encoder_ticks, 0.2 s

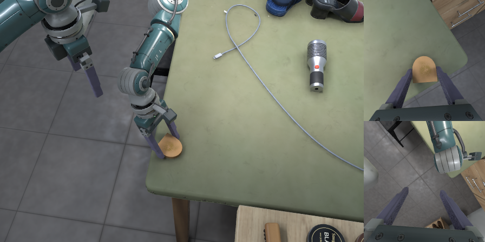R joints 92 16 -72 102 -84 106 -5, 294 -27 962, 0 2 -100, 100 3 0, 80. L joints 56 15 -81 78 37 -80 -96, 418 84 719, 33 12 -94, 33 -94 0, 59. Torso joints 484. Camera 805 -139 1569, -43 30 -85, 59 81 -1
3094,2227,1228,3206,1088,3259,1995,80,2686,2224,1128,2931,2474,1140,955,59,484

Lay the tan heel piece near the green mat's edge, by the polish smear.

3093,2228,1229,3206,1088,3259,1994,80,2681,2222,1126,2922,2470,1148,955,49,484
